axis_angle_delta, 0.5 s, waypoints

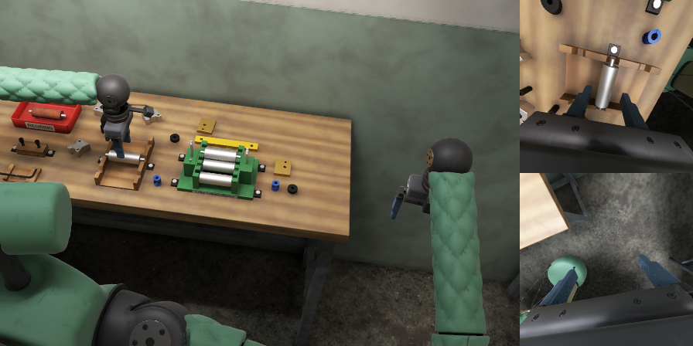R 510 -714 235, 0 0 -100, 0 -100 0, 110. L 650 101 77, 0 0 -100, -99 -13 0, 52. Base. Camera -305 -482 1228, 64 12 -76, 25 -97 6

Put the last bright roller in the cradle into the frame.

right rotation: 0.11 0.99 -0.02 0.1
left position: 0.1 0.0 -4.1
